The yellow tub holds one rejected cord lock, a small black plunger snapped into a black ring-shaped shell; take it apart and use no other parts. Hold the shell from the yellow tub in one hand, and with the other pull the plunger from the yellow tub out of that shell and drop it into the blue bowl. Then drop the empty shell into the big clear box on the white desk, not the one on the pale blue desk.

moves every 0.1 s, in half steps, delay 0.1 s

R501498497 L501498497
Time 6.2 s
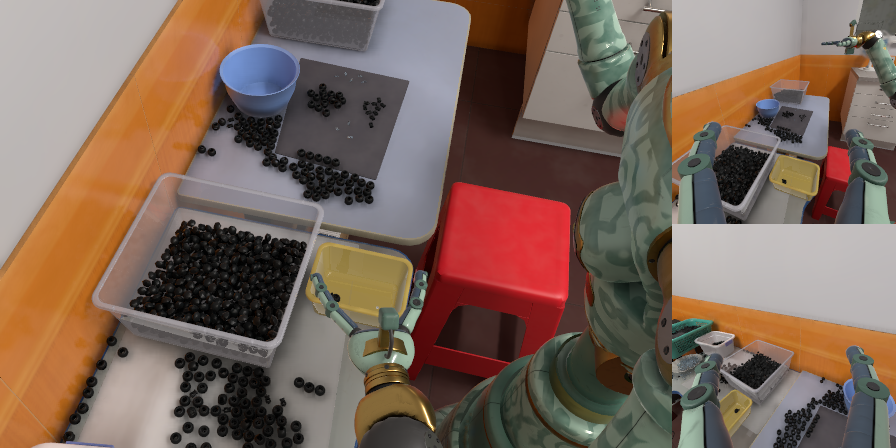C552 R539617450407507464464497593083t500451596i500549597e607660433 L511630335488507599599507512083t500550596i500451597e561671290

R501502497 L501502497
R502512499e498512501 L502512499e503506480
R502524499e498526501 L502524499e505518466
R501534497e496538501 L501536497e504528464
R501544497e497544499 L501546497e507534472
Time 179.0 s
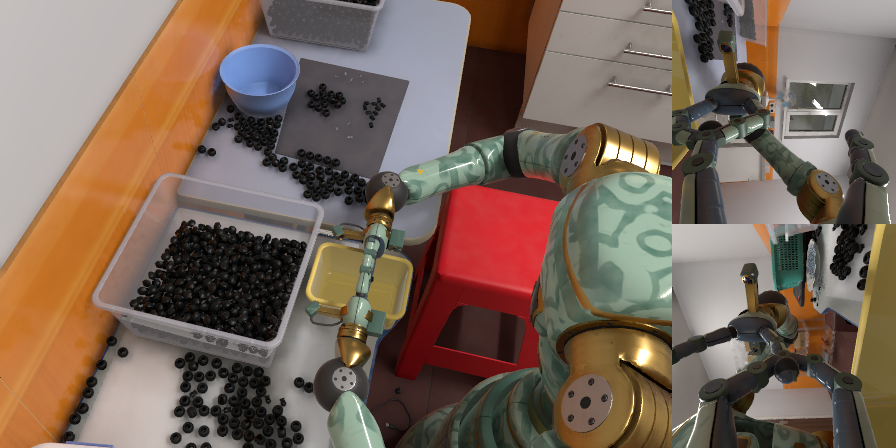C552 R514694375481499402500600499001t500494590i500506592e580696443 L514682376519488597497401488083t500550596i500451597e532694276

R503502523
hold
R503500523
R503500523
R503498523
L493500475
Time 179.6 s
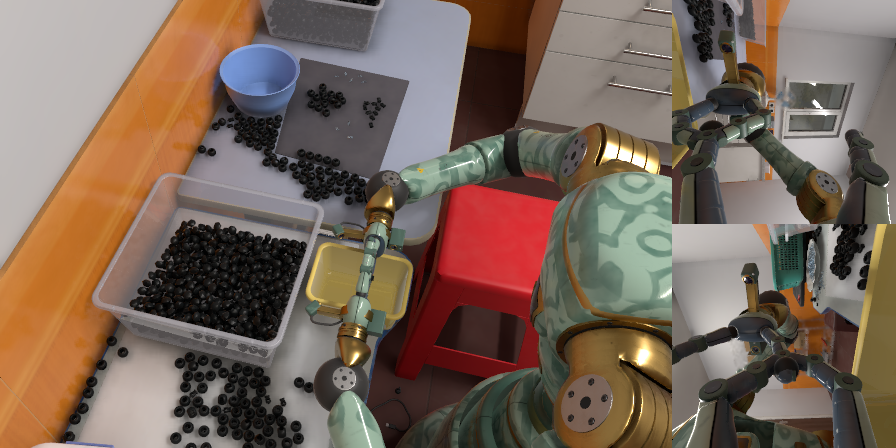C552 R515694375481499402500600499001t500494590i500506592e580695443 L515682376519487597497401488083t500550596i500452597e532694276

R503498523 Li500501499
R503498523
L492502477i500499498
Li500498498
Li500497497
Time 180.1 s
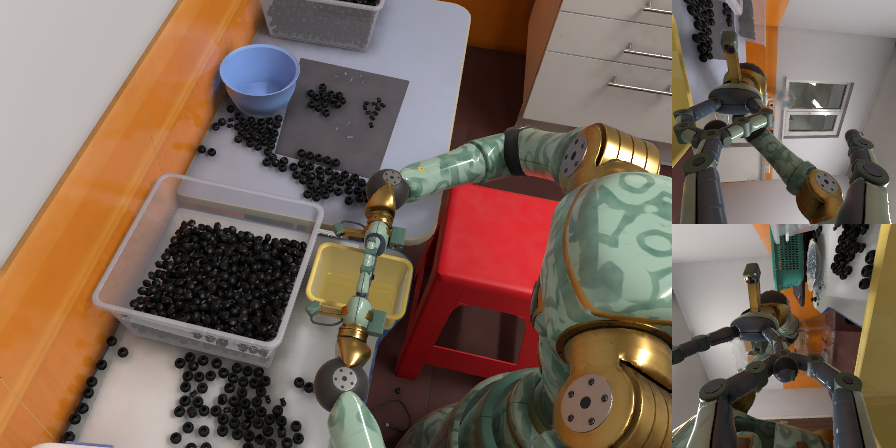C552 R515693375481500402500600499002t500494591i500506593e580695444 L515682376519487597497401488083t500550596i500454598e532693276

Li500496497
R503500523501502502500
R503500523502502510500t500525466i500471451 Li500495496
R503500523504502520500 Li500494496
R502500521504500524500
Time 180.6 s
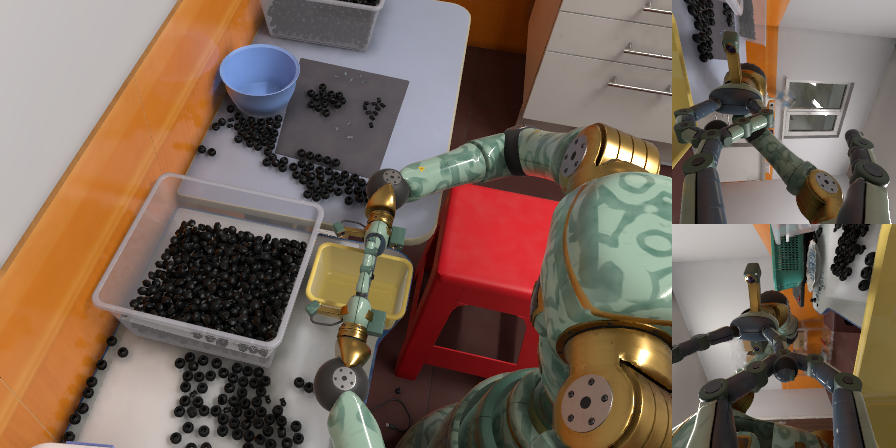C552 R515693375481500402497600500002t500493591i500506593e581695444 L515682376519487597497401488083t500550596i500454598e532693276

R502500521504500524500 Li500493496
R503500523506502524500 Li500492495
R503500523506502524500
R503500523504502524500 Li500491495
R502500521504502524500
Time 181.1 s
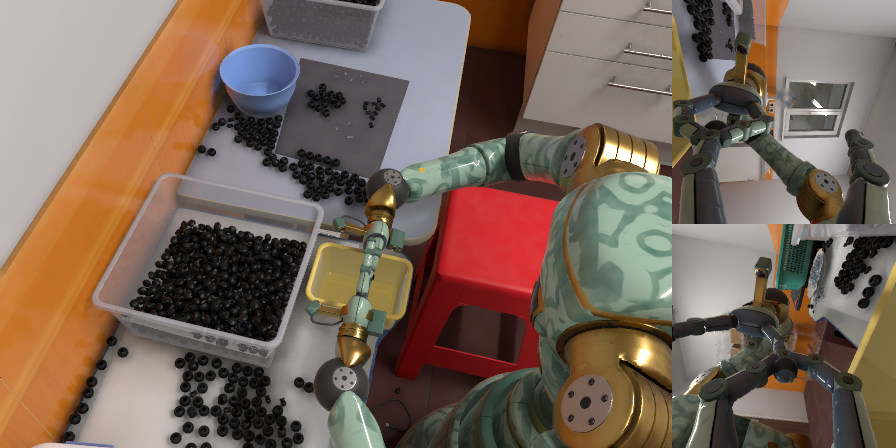C552 R515693376481500402476597504003t500493591i500507593e581697442 L515682376519487597497401488083t500550596i500454598e532694276

R502500521506500524500 Li500491495
R505500522505500522500 Li500491494
R505500522502502514500 Li500491494
Li500490494
hold
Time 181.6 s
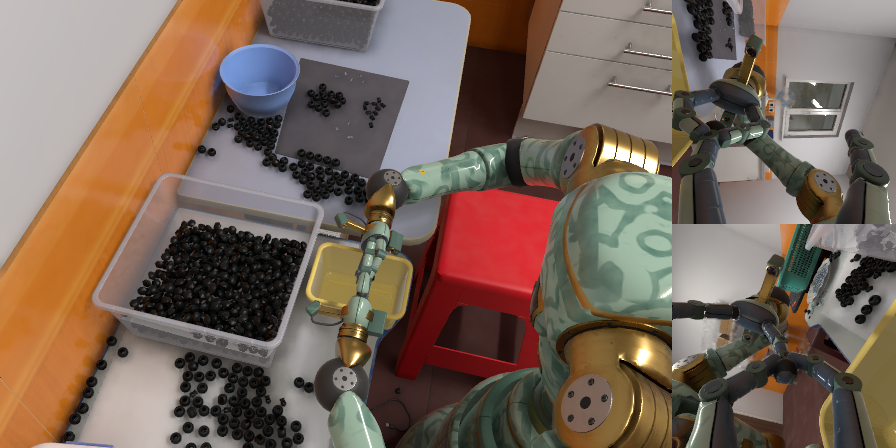C552 R514693376481499402459591507003t500493591i500507593e582698441 L515682376520487597497401488083t500550596i500452597e532694276

R504498520501500502500
hold
Rt500498499i500498497 Li500499500
Li500501501
Li500503502
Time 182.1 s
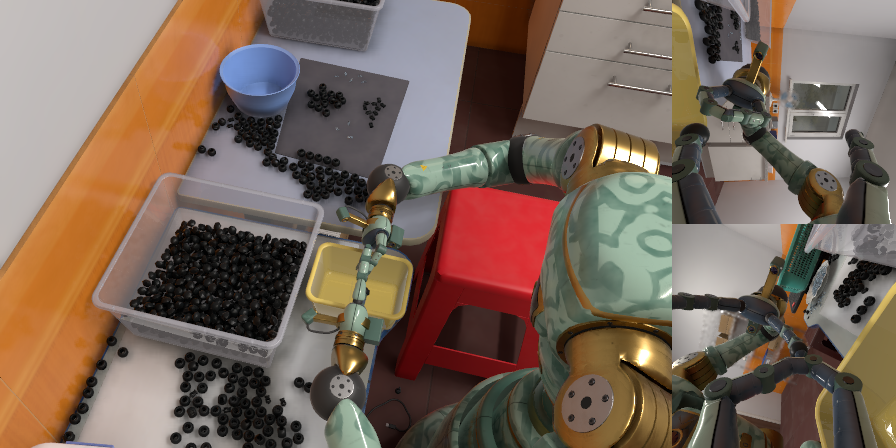C552 R515693378480500402458591508000t500500585i500504587e583698442 L513683373519491598498400491083t500550596i500443592e532691274

Li500505503
Rt500514487i500477475 Li500506503
Rt500517482i500475467 Li500505503
Rt500514486i500477475 Li500505502
Rt500509492i500485487 Li500504502
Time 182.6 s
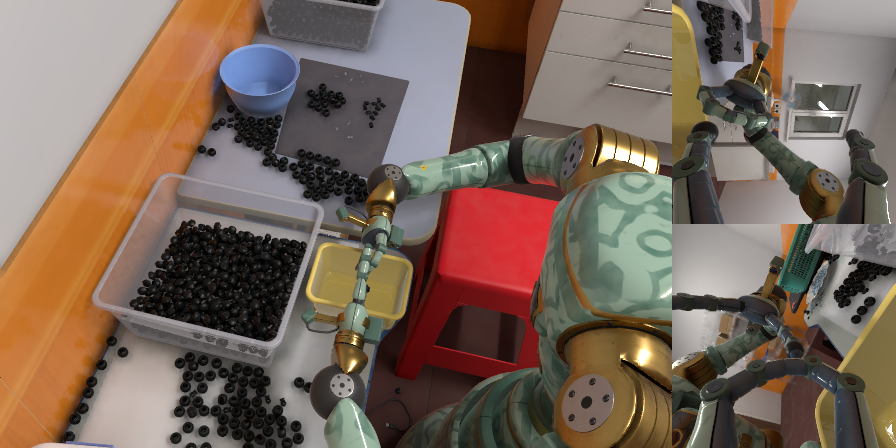C552 R515693378480499402458591508000t500498584i500503585e583698442 L513683373519492598498400492083t500550596i500448595e532691273

Rt500505495i500490492
Rt500502497i500495496
Rt500500498i500497497 Li500501501
hold
hold
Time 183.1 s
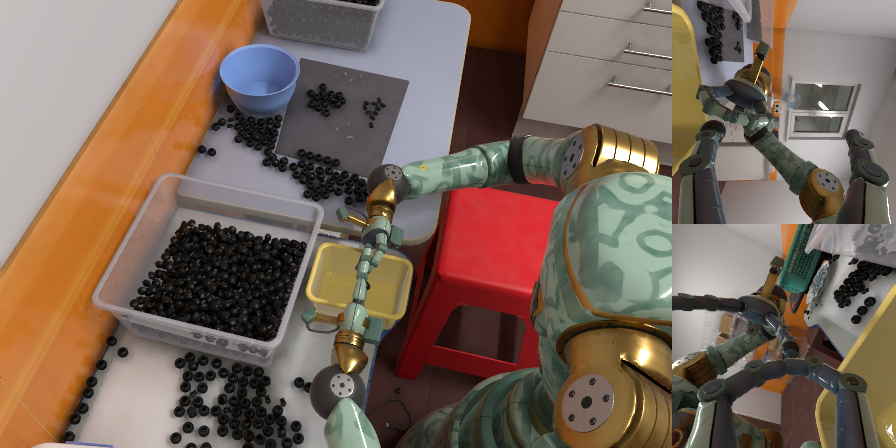C552 R515693378480499402458591508000t500497584i500504585e583698442 L513683373519492598498400492083t500550596i500452597e532691273

Li500499500
hold
Rt500499500i500500499
Rt500492501i500508500 Li500500499
Rt500485501i500515500 Li500500499
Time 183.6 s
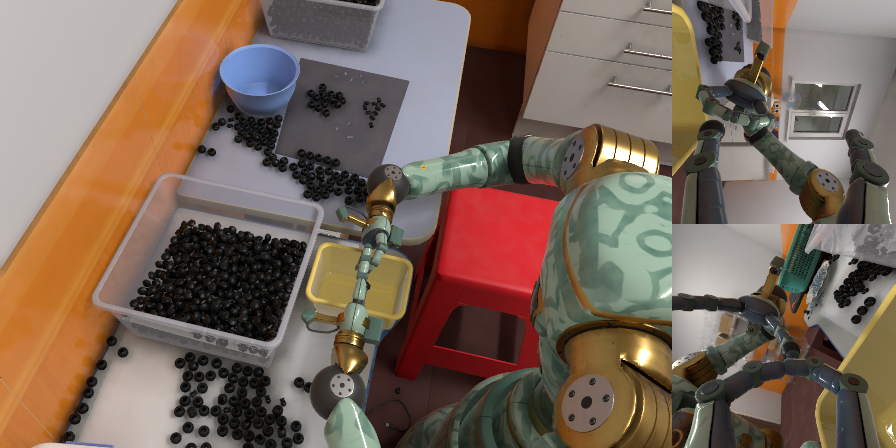C552 R515693378480499402458591508000t500496583i500504585e583698442 L513683373519492598498400492083t500550596i500451597e532691273

Rt500486500i500514500
Rt500491500 Li500499499
Rt500497500i500504500
Ri500501500 Li500499500
Rt500501500
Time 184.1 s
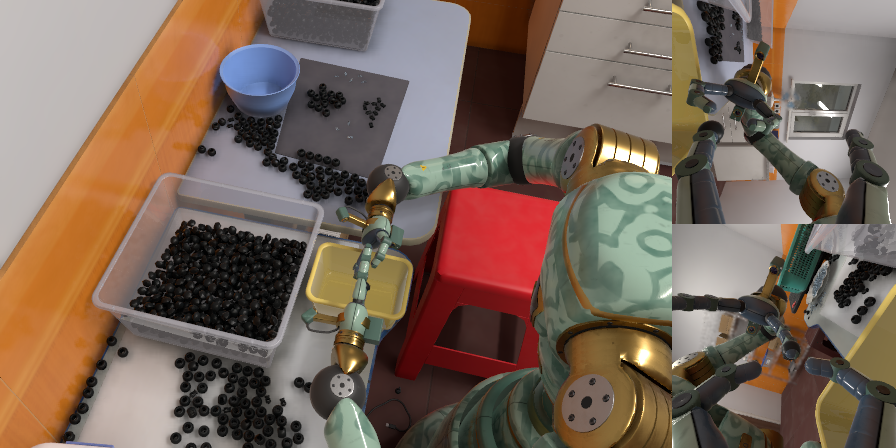C552 R515693378480499402458591508027t500480584i500519585e583698442 L513683373519492598498400492083t500550596i500451596e532691273

hold
Rt500501500i500499500
hold
Rt500501500
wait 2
R500500500499500487500 L503500501
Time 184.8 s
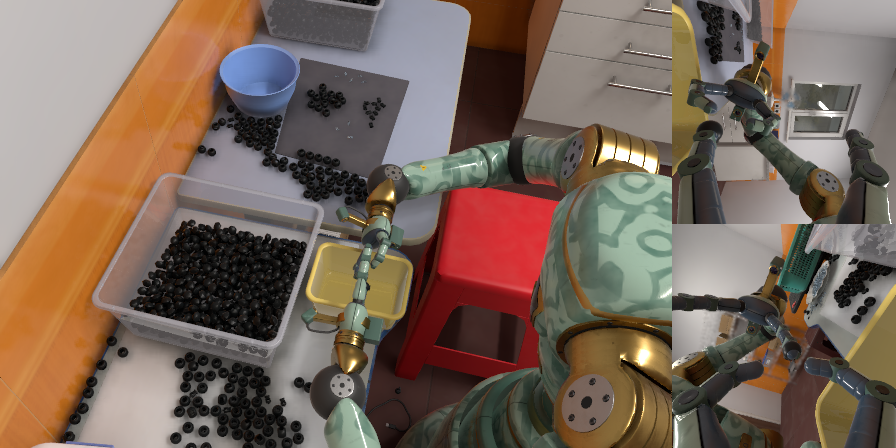C552 R515693378480499402458591508025t500482584i500518585e583698442 L513683373519492598498400492083t500550596i500450597e532691273

R500504500496500476500 L503500503
R502504499494500472500 L502500504503502501500
R502504499494500472500 L502500504i500501500
R500504500494500472500 L502500506
R500504500494500470500 L502500506
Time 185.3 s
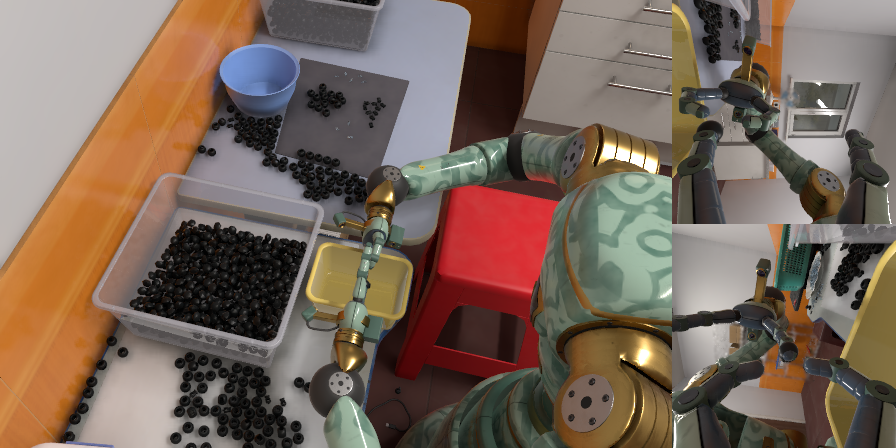C552 R514695378480500402479598504025t500482584i500518585e582697443 L514683374520491598498400491083t500550596i500451597e532692275

R502502499494500472500 L502500504
R502502499495500474500 L502500504502500499500
R502502499497500484500
hold
hold
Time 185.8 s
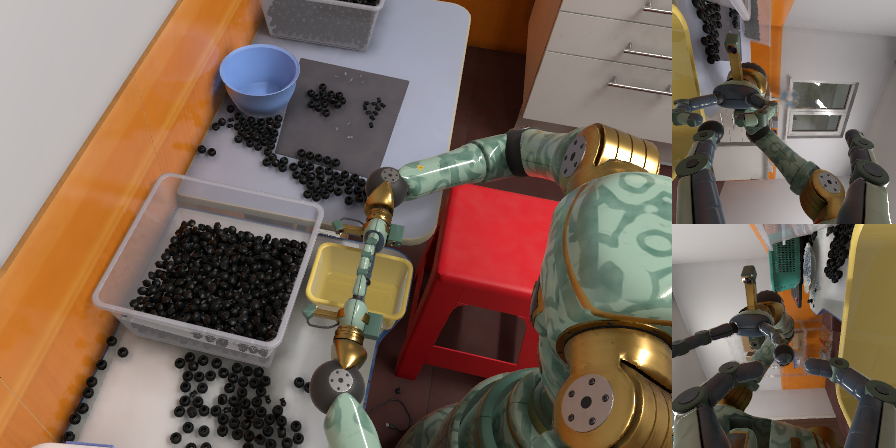C552 R514696378480500402500600500025t500482584i500518585e582695444 L514683375520490598498400490083t500550596i500451597e531693276

R500498489 Li500499501
R497498477
R497496473
R498498475 Li500502500
R499498483
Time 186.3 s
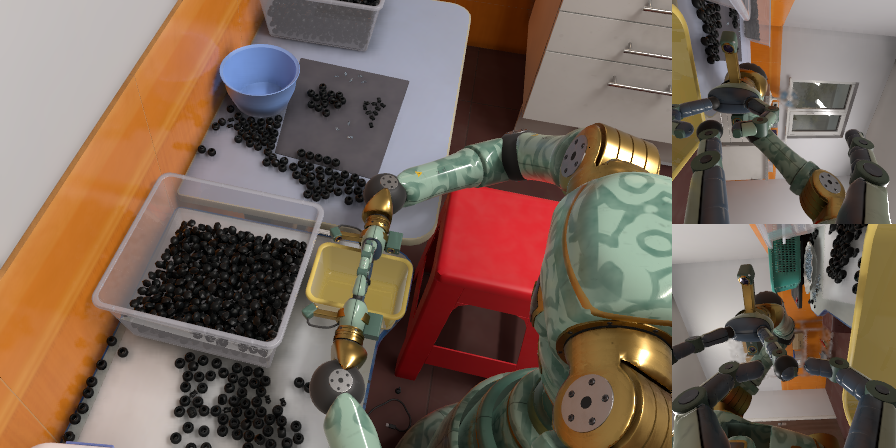C552 R513695374480500402500600500025t500482584i500518585e580696442 L514683375520490598498400490083t500550596i500450597e531693276

R501498493
hold
hold
Rt500504500i500495500
hold
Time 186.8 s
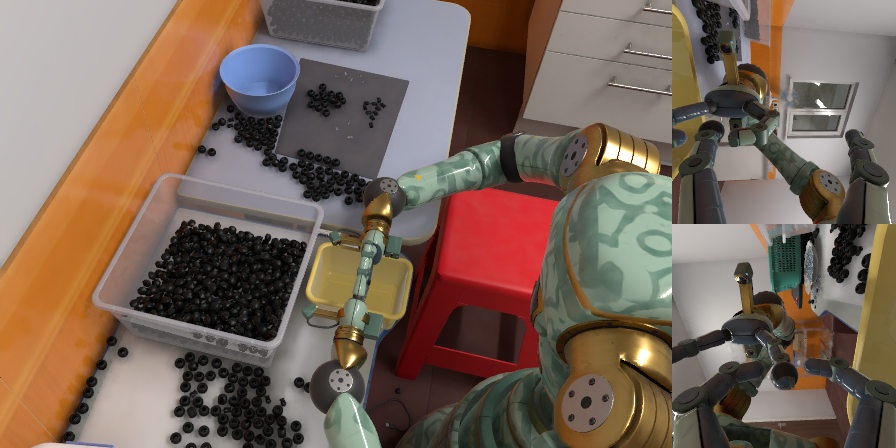C552 R513695373480500402500600500025t500482584i500518585e579697442 L514683375520490598498400490083t500550596i500451597e531693276

Ri500495500
Rt500503500i500495500
Ri500495500
Rt500503500i500495500
Rt500503500i500495500 Li500499499
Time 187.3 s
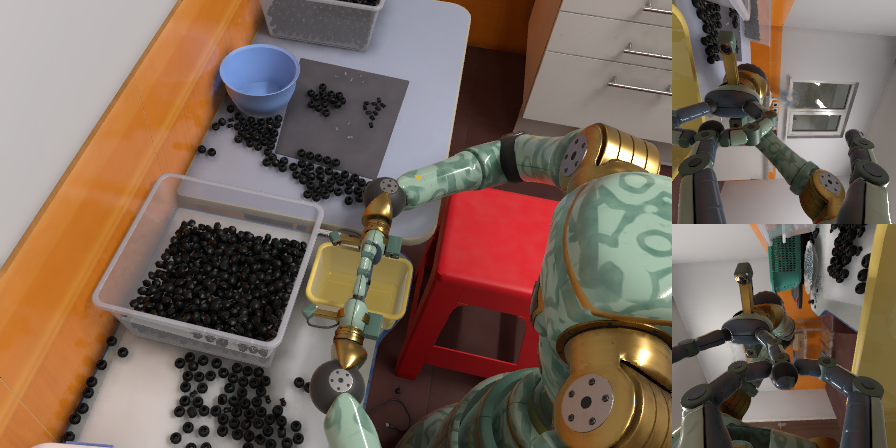C552 R513695373480500402500600500012t500488584i500510585e579697442 L514683375520490598498400490083t500550596i500451597e531693276

Rt500504500i500499499
Rt500504500i500500499
Rt500506495i500487491
Rt500512489i500478480 Li500499500
Rt500516483i500474470
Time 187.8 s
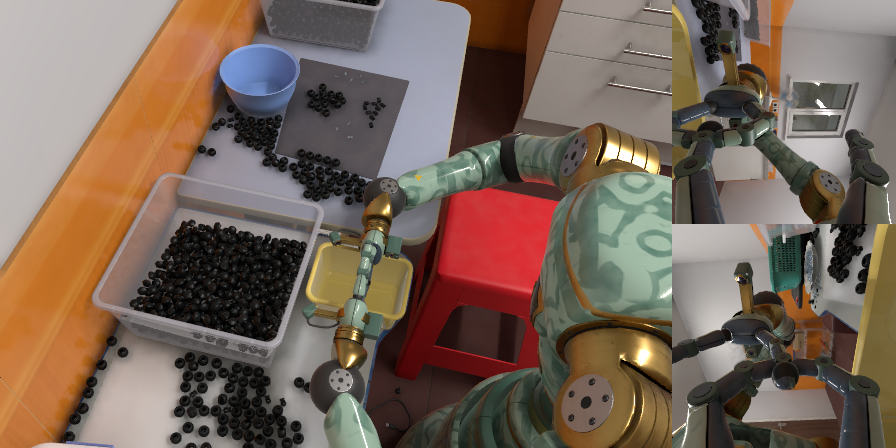C552 R513695373480500402500600500007t500491584i500508585e579697442 L514683375520490597498401490083t500550596i500452597e531693276

Rt500516484i500476473
Rt500517484i500475473
Rt500517484 Li500497499
Rt500505501i500500501
Rt500506500
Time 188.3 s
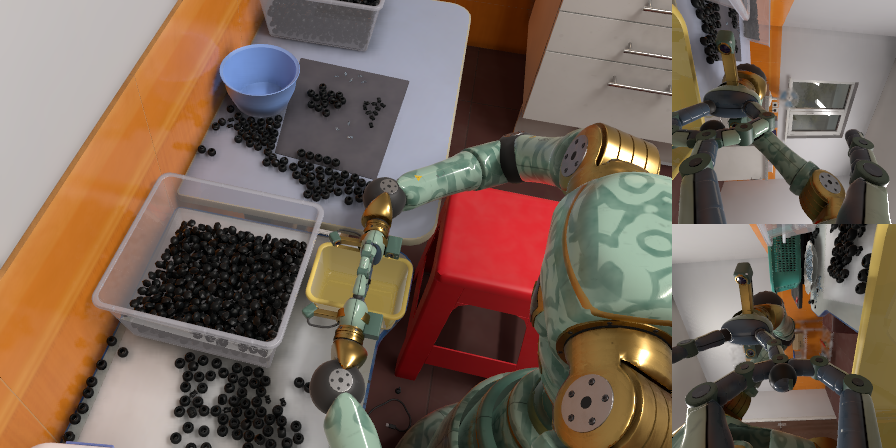C552 R513695373480500402500600500005t500491584i500507585e579697442 L514683375520490597498401490083t500550596i500452597e531693276

Rt500504499i500497499
Rt500509492i500482486
Rt500515485i500474473
Rt500518480i500473465
Rt500518481i500474467
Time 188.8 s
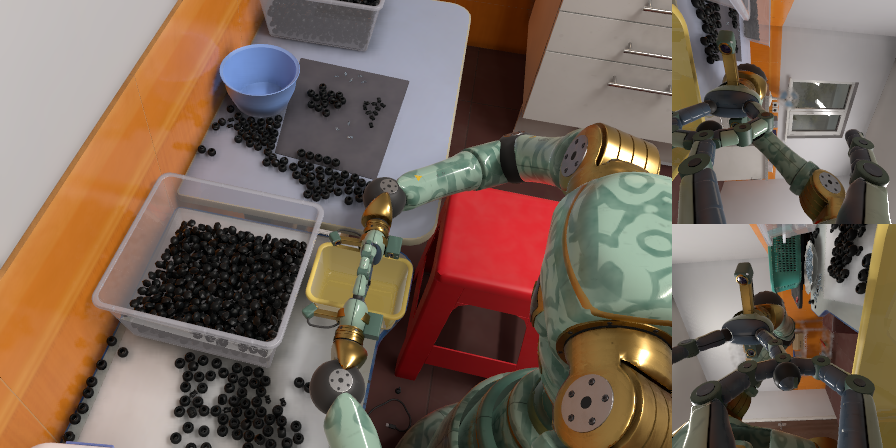C552 R513695373480500402500600500004t500493585i500508586e579697442 L514683375520490597498401490083t500550596i500450597e531693276

R502498504i500474468 L501500497
R502500506 L502500495
R502500506t500518481 Li500499499
R503498507t500519480i500473467 L501498493i500499499
R504498509 L501498491
